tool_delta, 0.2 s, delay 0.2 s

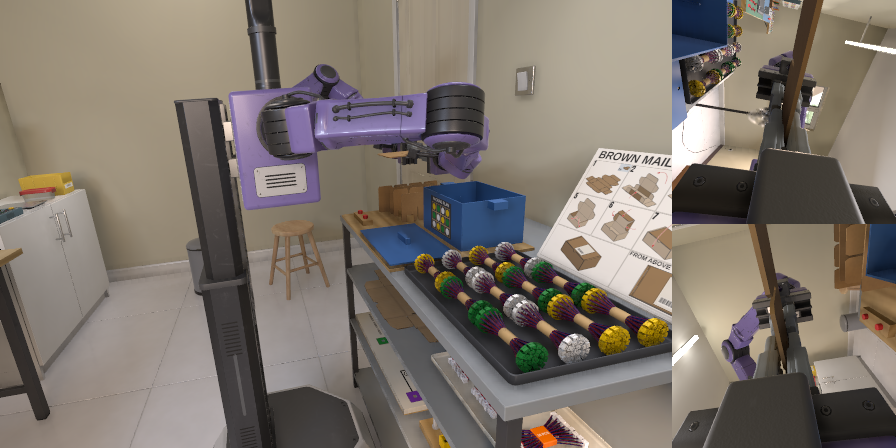R 242 142 1134, -21 1 98, 0 100 -1, 12. L 237 143 1167, 20 0 -98, 0 -100 0, 6. Base. Camera 407, -2 29 96, 100 7 0

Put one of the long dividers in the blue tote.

R500500500500500500488 L500500500500500500520 B500500500
